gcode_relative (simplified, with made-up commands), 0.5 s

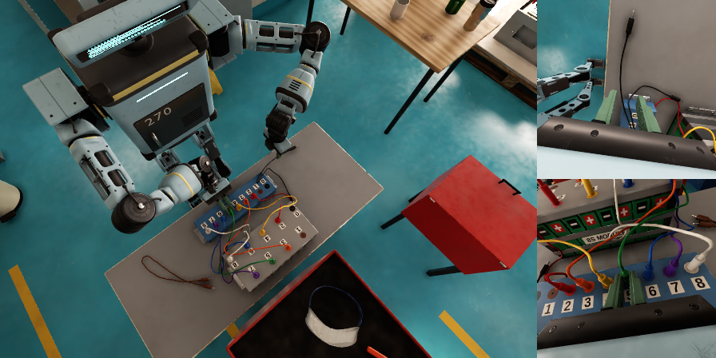R 400 -34 65, 79 -1 -61, 1 -100 2, 11. L 340 249 132, -1 -2 -100, 100 -7 0, 35. Base. Camera 734 -132 1149, -29 26 -92, 63 77 2

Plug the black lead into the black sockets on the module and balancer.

T1 G91 G1 X0.0 Y0.0 Z0.0 A0.0 B0.0 C0.0 S0.0
T2 G91 G1 X-2.6 Y18.4 Z-12.2 A-7.8 B0.0 C30.0 S37.8
